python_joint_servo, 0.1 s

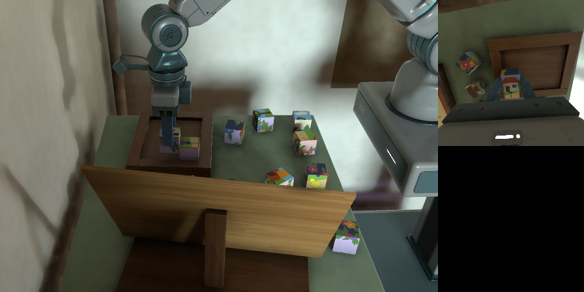R joints -2 45 14 82 -12 55 23, 646 111 80, 0 0 -100, -8 -100 0, 39. Torso joints 399. Camera 614 897 612, -7 -81 -58, -100 7 3
arm.servo_j([-0.035, 0.779, 0.240, 1.427, -0.202, 0.961, 0.405])
arm.gripper.move(0.039)
torso.move(0.399)

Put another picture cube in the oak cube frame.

arm.servo_j([-0.038, 0.787, 0.236, 1.441, -0.204, 0.939, 0.409])
arm.gripper.move(0.029)
